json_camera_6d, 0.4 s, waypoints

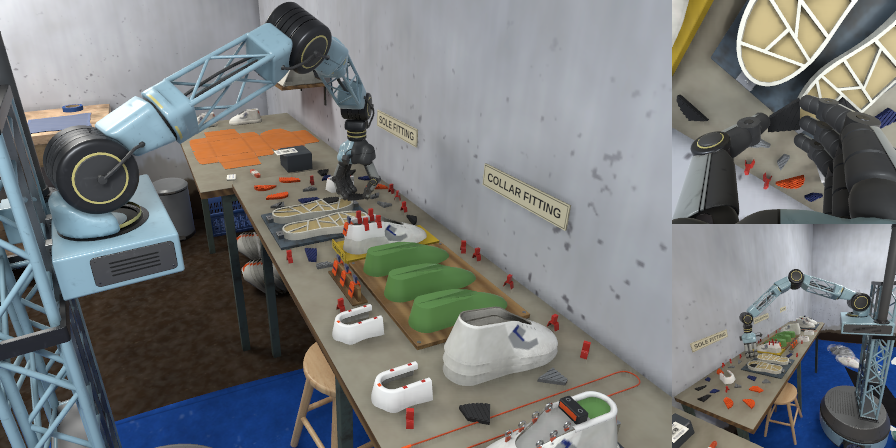R 70 -105 1669, 3 90 44, -89 -18 42, 40, tips 0 -32 176, 30 29 178, 0 32 179, -30 27 178. Base. Camera 717, -3 -90 -44
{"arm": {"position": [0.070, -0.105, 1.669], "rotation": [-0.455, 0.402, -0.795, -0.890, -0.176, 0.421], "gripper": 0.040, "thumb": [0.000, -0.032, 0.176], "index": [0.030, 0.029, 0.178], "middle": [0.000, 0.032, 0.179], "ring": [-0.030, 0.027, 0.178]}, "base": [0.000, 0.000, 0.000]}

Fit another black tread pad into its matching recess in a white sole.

{"arm": {"position": [-0.041, -0.108, 1.676], "rotation": [0.148, 0.432, -0.890, -0.989, 0.087, -0.123], "gripper": 0.025, "thumb": [0.000, -0.026, 0.175], "index": [0.030, 0.026, 0.178], "middle": [0.000, 0.026, 0.177], "ring": [-0.030, 0.027, 0.178]}, "base": [0.000, 0.000, 0.000]}
